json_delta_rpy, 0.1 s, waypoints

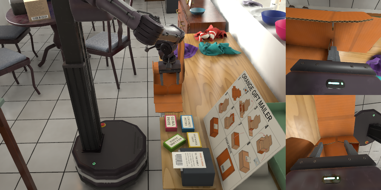R 402 -120 822, 4 1 -100, -100 0 -4, 71. L 409 118 794, 33 -10 -94, 4 100 -9, 0. Base. Camera 313 -1297 1560, -4 82 -57, 100 2 -4

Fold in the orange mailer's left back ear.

{"right": {"position": {"x": -3.7, "y": -0.8, "z": -8.0}, "rotation": {"roll": -0.1, "pitch": 0.7, "yaw": 0.3}, "grip": 0.66}, "left": {"position": {"x": 33.1, "y": -55.4, "z": -4.0}, "rotation": {"roll": 0.6, "pitch": -5.4, "yaw": 0.2}}, "base": {"forward": 0.0, "left": 0.5, "turn_left": 0.0}}
